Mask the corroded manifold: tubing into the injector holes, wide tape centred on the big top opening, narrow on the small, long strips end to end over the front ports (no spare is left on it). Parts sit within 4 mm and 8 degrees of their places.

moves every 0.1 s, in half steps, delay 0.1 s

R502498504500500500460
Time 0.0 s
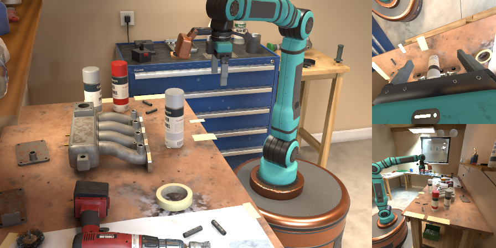C526 R529619583500600500517500401110

R496502509498508499460
R489508521497518498460
R477516535492534497460
R466522549491546496466
R458528561489556495500
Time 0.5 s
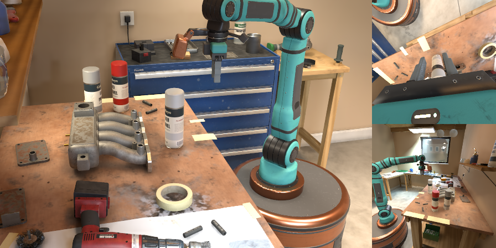C526 R527621586501600497504497400031

R452532564489562495500
R451536566487566494500
R452534567486566496500
R451534569486564496500
R450534567489564495500
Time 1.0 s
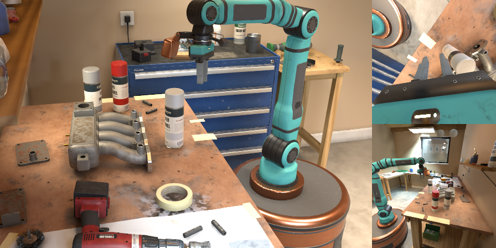C526 R516629600502599486456489411028

R450534567489564495500
R448534566489566495500
R450534567489566495500
R448534569487566494500
R448534569487564494500
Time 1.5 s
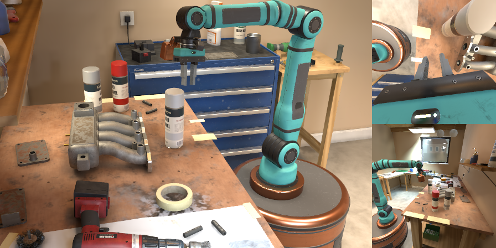C526 R504637615497597477418485445028

R448534569486564496500
R447534568488564497500
R448534569489566495500
R448534569487566494500
R448536569487564494500
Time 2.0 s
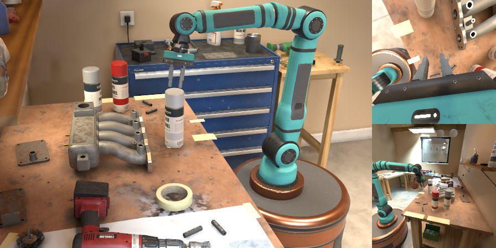C526 R492646630488595470401486494028

R448536569486564496500
R448536569487564494500
R448538569487566494500
R447542571487566494500
R450550567486562496500
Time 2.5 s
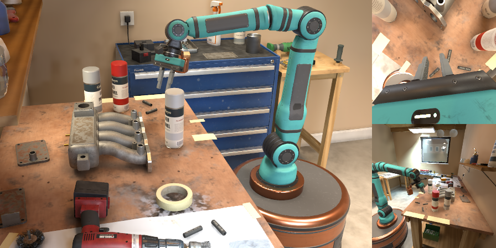C526 R479654645477592469411493544028

R456558562489556495500
R468562546491540496500
R482558524497524498500
R495540508
R502520501
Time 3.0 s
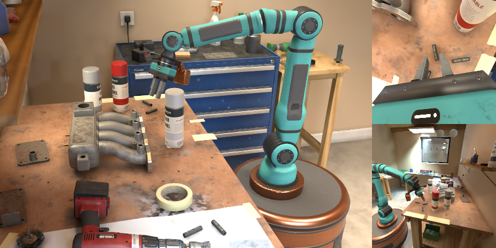C526 R471667656470591470430500572028

hold
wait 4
R503496499
R504494500
hold
hold
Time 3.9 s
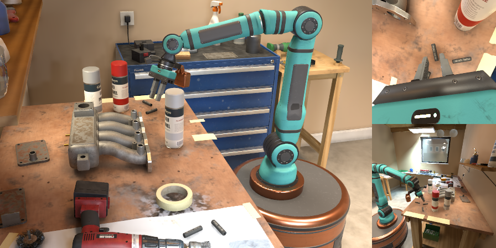C526 R471669656470591471430500572028

hold
R500502500
R500518500497498501500
R500536500
R500550500
R498552499500498500500
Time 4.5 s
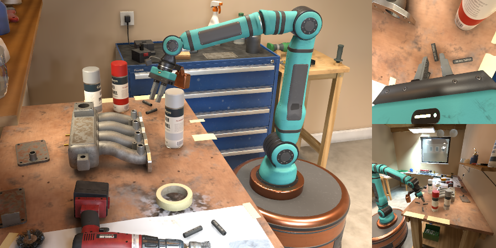C526 R471672656470590470430500571028

R500546500
R500536500
R503520499
hold
hold
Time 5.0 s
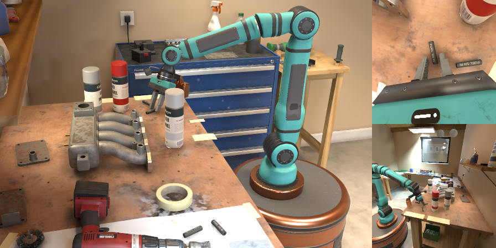C526 R471681656470590470429500571028

R502498501500500500472
hold
hold
hold
hold
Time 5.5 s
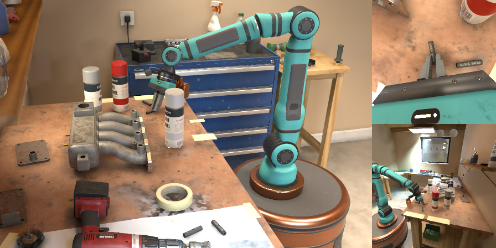C526 R471682656470590470429500571010

hold
R501476498
R500452496502498501500
R493422477511486502500
R487410458522472502500
R477410435532460502500
R476418423537452502500
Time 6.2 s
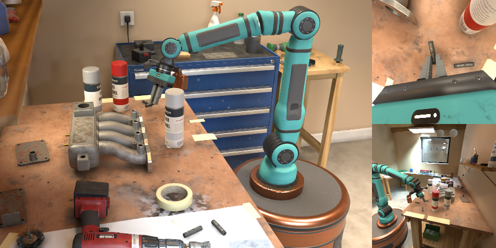C526 R470671652472592473424496565010

R475428413541450503500
R474438407541450503500
R474448403543450504500
R474456400544452502500
R476464397547454501500
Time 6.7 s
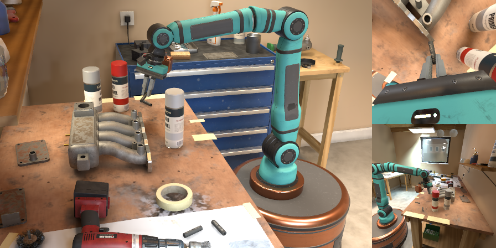C526 R464655633477597493406479528010

R475470394547456501500
R478476391548456502500
R479478389549458501500
R481478388551460502500
R483480389554464501500
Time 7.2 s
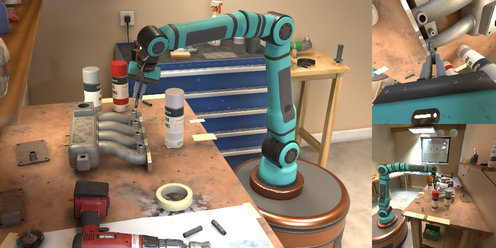C526 R458649609473594521404476486010

R493482393556464502500
R503484395557466503500
R519488400556468505500
R529494407555470507500
R530510424546474506500
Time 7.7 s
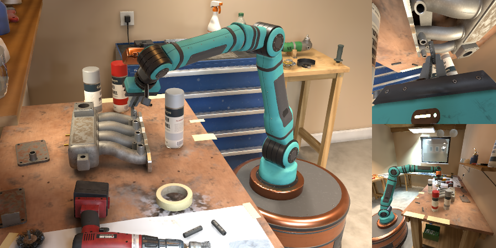C526 R457645585462578550413488452010

R525526442538480503500
R516534468522488502500
R509532487
R504520500
hold
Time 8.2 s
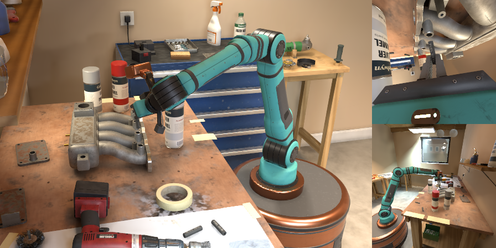C526 R462650572451561562421500439010

R501500503
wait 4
R502496504
hold
hold
hold
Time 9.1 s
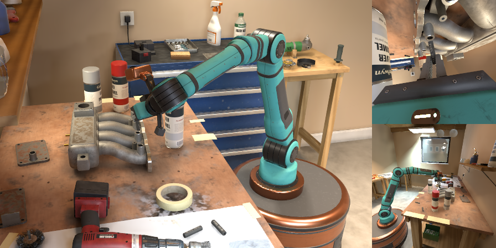C526 R462651573451562562421499439010

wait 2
R501500503
R501502503501500498500
R500504504
R500504504
R500506504
R501506503
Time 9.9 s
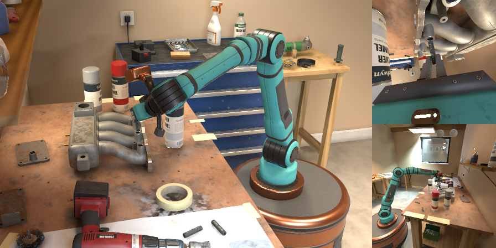C526 R462653573452562562421500439010

R500506504
R498504506
R500502507
R502502504503500502500
R503504502507500504500
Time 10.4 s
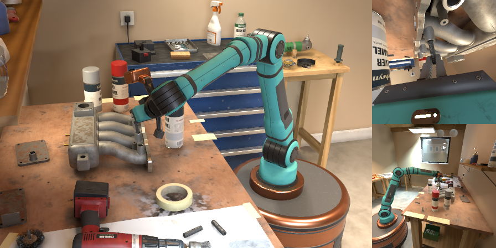C526 R461654573452562562421500439010

R504504498512500508500
R504502498512500510500
R505504496514500511500
R507502497514500511500
R507504497514500511500
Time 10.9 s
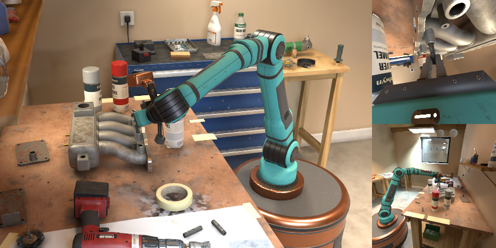C526 R462655572449554567421500439010

R507504497512500510500
R506506499511500509500
R503508499508500505500
R502510501
R502510501
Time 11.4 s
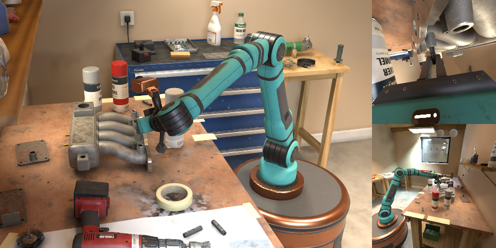C526 R463657572445544571421500439010

hold
hold
R501496503
hold
hold
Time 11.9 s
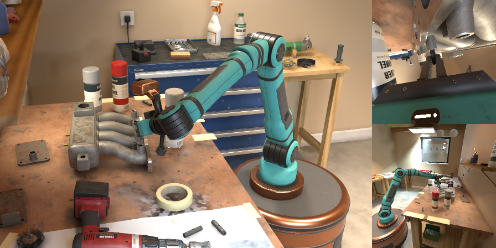C526 R463659571445543572421501439010

hold
R503498502500500500518
hold
hold
R502496501
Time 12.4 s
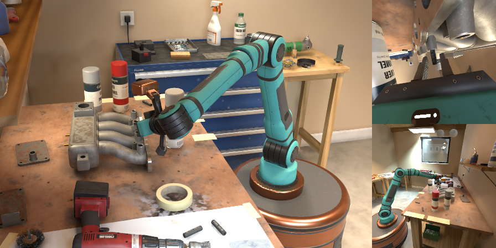C526 R463659571445543572421501439028

hold
hold
hold
hold
hold
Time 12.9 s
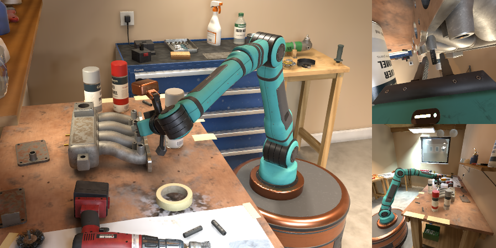C526 R463659571445543572421501439028

hold
hold
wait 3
R502478504
R500458507
R495440518498502496500
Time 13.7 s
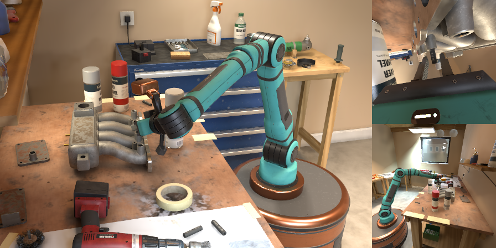C526 R463657571445543572421501439028

R488438537495504490500
R477448566490506479500
R469460592487508468500
R471472612484510461500
R476482622485508457500
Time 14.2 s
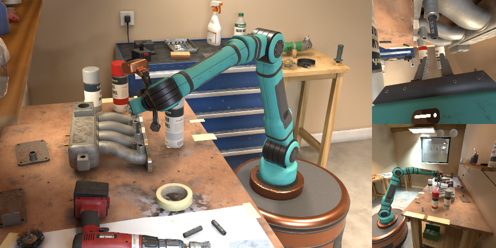C526 R458646584455555571419509442028

R487486627483508456500
R499486630483506456500
R508486629481504455500
R512484629481504455500
R515482628479504455500
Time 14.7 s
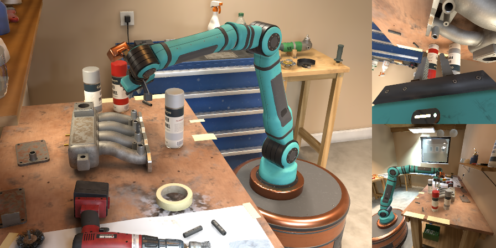C526 R456644612481575564423529443028

R516482627476504456500
R521484627469502459500
R522490626465502466500
R527498622459504476500
R530504619452506486500
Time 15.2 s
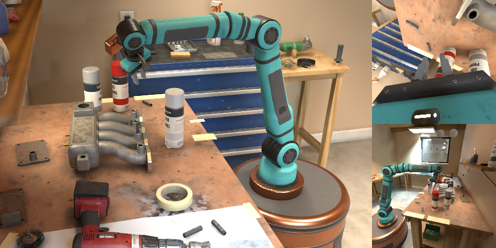C526 R459641640509589546433539436028

R535514615446508496500
R535522613442510501500
R530534602440512502500
R517546592439514494500
R495558578441512484500
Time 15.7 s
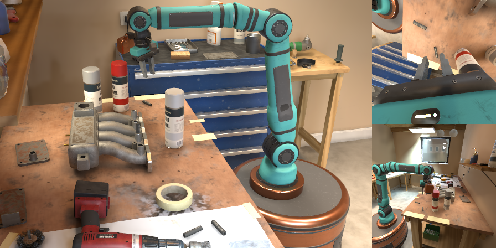C526 R466647664514599503430512430028

R476570563445510474500
R464580548453506470500
R466580535462504471500
R480570520477502480500
R492554509
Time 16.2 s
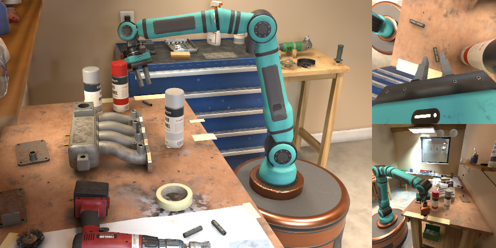C526 R460663677532588466427501432028

R503530499
hold
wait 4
R501498498
R500498496
hold
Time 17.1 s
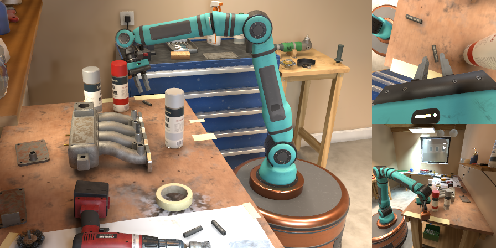C526 R460669677534587464426501432028

hold
hold
R504516498499498502500
R504534498
R504548498
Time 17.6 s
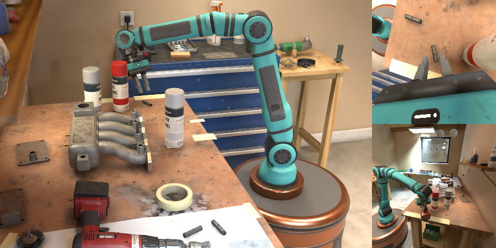C526 R460671677534587464427500432028

R504548498
R503542499
R503532499
R501520498
hold
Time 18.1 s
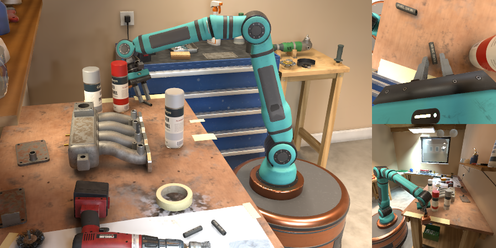C526 R460680677534587464427500432028

hold
R503496499500500500472
hold
hold
hold
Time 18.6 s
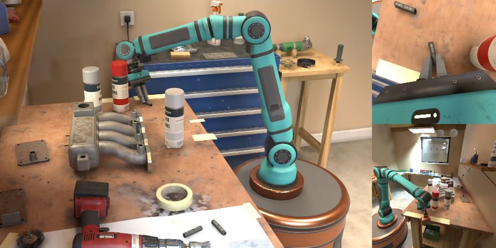C526 R460681676534587464427500432012

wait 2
R503478499
R501454498500498504500
R502430497496490517500
R503420492497480531500
R503420485495474542500
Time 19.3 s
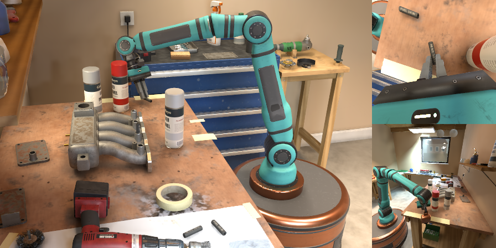C526 R460675676532587464428497430010

R501424479495470549500
R499430476495468552500
R496434473495466552500
R493436467498464551500
R488440459498464551500
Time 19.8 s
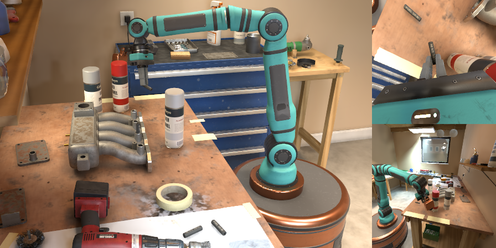C526 R460659672508593465452473416010

R486446448499462549500
R484450440498460548500
R485460431499458547500
R488468423500458545500
R490478415502458544500
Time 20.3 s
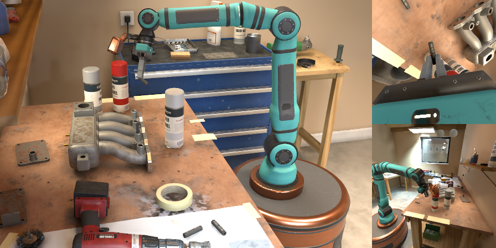C526 R456647661484591462493461408010

R492484409502458544500
R495488404504458545500
R494492401506458547500
R495494400507460548500
R497496398507462548500
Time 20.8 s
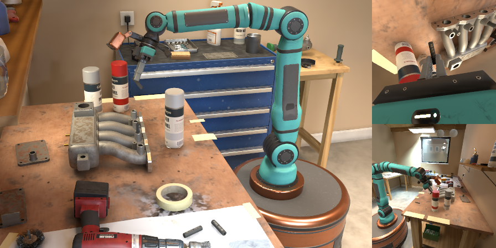C526 R454644641466584457536469412010

R499500397507464548500
R502508401507466548500
R502520416507472540500
R502530437506480532500
R502536463
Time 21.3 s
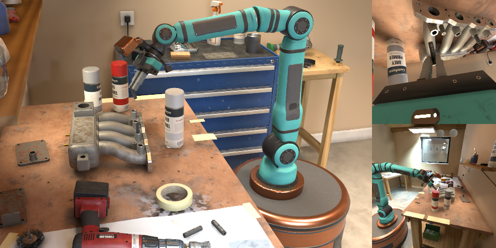C526 R453645619451572451566494425010

R503532485500496507500
R502520497
hold
hold
hold
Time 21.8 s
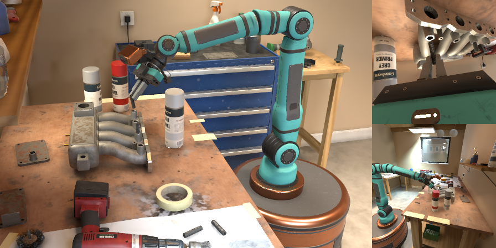C526 R453651614448568449569500428010

hold
hold
hold
R502498504
hold
hold
R502496501
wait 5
R502500501
R500502500
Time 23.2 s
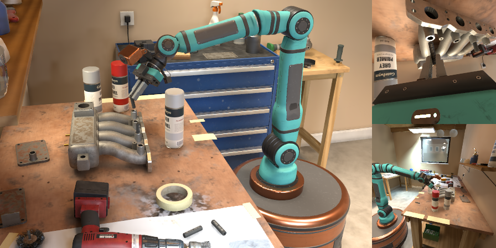C526 R453651614448569449569500428010

R500506500501500503500
R501506498
R501508498
R501506498
R500506500
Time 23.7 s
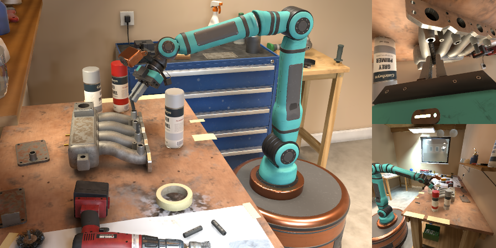C526 R453653614447568450569501428010

R498504499
R498502499499500502500
R500504500497500505500
R502506501493500507500
R503506502491500511500
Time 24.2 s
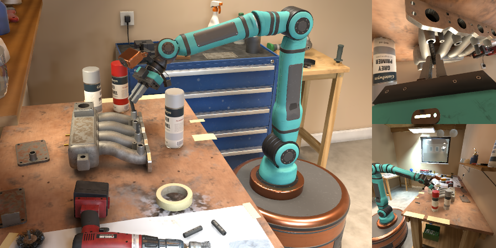C526 R453654614446567449569501428010

R505508503489500510500
R500498500503500495500
R498498499508500491500
hold
hold
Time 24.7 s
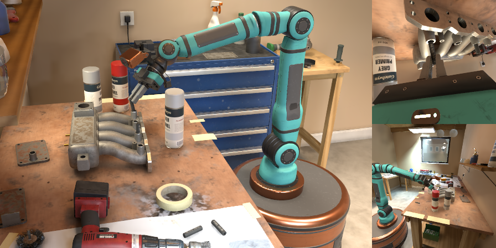C526 R453654614446566448569500428010

hold
hold
R502496501
R502492501
R503490502
R505490503501500498500
